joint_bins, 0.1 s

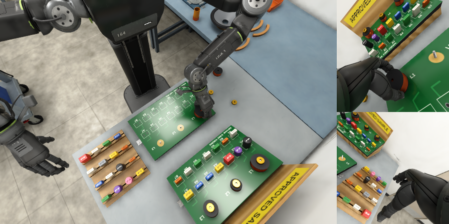R joints 23 102 -19 115 -88 53 -164, 455 -410 245, 0 0 -100, 99 14 0, 81, tips 13 -10 103, 18 89 104, 3 90 105, -11 90 102, -24 88 86. L joints 88 35 -115 113 38 -71 104, 504 107 40, 0 0 -100, -99 -14 0, 50, tips 13 -7 105, 20 -69 105, 5 -70 105, -9 -35 47, -18 -35 43. Torso joints 741. Base. Camera 658 -136 702, -32 15 -94, 48 88 -2

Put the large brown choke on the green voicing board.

128 128 128 128 128 128 128 255 128 128 128 128 128 128 128 128 128 128 128 128 128 128 128 127 127 128 127 127 129 128 113 128 128 128 128 128 128 128 128 128 128 128 128 128 128 128 128 128 128 128
